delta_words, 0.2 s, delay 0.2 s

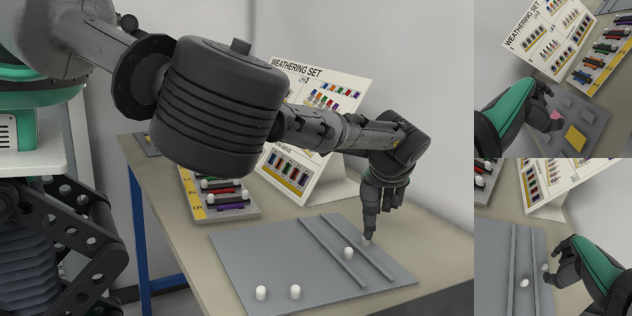R 234 368 644, 0 100 0, 25 0 97, 23, tips 15 21 125, 15 74 125, 6 44 74, -10 41 66, -22 39 60. L -194 258 1177, 0 100 0, -99 0 10, 35, tips 15 -12 124, 15 -81 126, 7 -43 74, -10 -40 66, -21 -39 60. Base. Camera 413, 0 35 94, 100 0 0

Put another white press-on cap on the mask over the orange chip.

R left 2 down 12 tipaway 0 close 8t500506500i500496500m500500500r500500499l500500500 L open 1t500500500m500500500r500500499l500500500 B500500500
